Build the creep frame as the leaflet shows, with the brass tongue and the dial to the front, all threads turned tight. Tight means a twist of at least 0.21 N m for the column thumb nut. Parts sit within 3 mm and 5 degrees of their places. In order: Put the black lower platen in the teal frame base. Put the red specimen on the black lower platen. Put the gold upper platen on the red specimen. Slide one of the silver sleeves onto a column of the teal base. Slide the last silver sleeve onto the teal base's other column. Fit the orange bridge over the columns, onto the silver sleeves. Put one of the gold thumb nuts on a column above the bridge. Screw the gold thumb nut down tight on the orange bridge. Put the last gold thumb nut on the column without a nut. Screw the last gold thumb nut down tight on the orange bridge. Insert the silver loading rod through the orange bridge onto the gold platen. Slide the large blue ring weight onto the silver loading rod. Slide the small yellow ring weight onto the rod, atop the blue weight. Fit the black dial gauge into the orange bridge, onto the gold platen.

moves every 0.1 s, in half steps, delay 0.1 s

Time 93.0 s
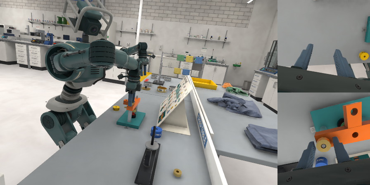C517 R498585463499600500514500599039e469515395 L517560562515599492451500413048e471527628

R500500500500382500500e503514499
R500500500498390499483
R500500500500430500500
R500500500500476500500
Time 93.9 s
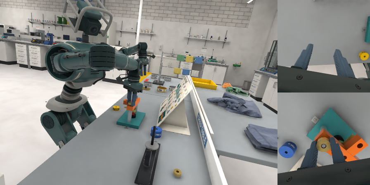C517 R498585463499600500434499575028e469518394 L517560562515599492451500413048e471527628

R500500500500592500500
R500500500500612500500
R500500500500618500500e498486503
R500500500500618500500
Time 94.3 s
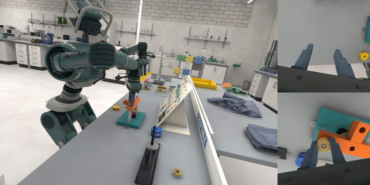C517 R498585463499600500474500597027e469516395 L517560562515599492451500413048e471527628

R500500500500616500500
R500500500500620500500e498482503
R500500500500618500500
R499500502500618500500
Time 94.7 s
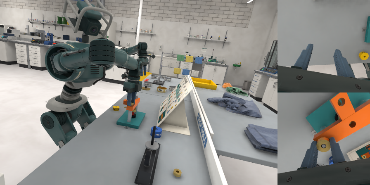C517 R498585463499600500566500575027e469513395 L517560562515599492451500413048e471527628

R501500503500618500500e499484506
R501500503500618500500
R501500503500618500500
R501500503500618500500e499480509
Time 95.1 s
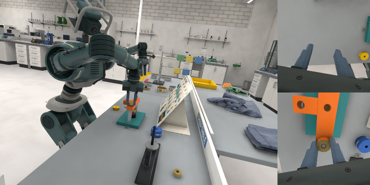C517 R498585463499600500600501498027e468510397 L517560562515599492451500413048e471527628

R501500503501618498500
R502500501501618498500
R502500501502616501500e497478510
R502500501500618500500
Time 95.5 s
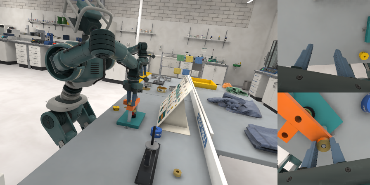C517 R498585463500600500562500422027e468506398 L517560562515599492451500413048e471527628

R502500501500616500500
R502500501500618500500
R502500501500618500500e496476514
R502500501500620500500
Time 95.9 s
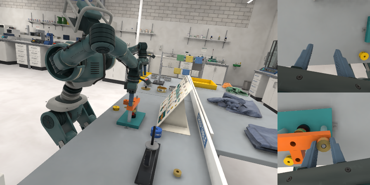C517 R498585463499600500481500402027e467502400 L517560562515599492451500413048e471527628

R502500501500618500500
R502500501500618500500
R502500501500618500500e494468522
R502500501500616500500
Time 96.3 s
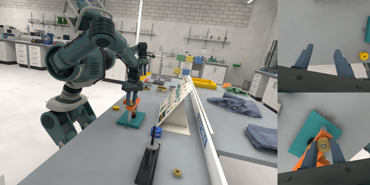C517 R498585463499600500418499443027e467496403 L517560562515599492451500413048e471527628

R502500501500608500512
R502500501501570498500
R502500501500526500500
hold
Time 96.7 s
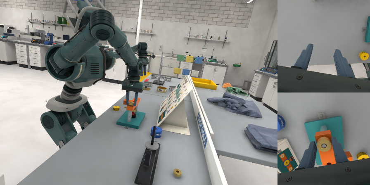C517 R498585463500600500402500520034e465491408 L517560562515599492451500413048e471527628

hold
hold
R498500499500450500500
R498500499500402500500
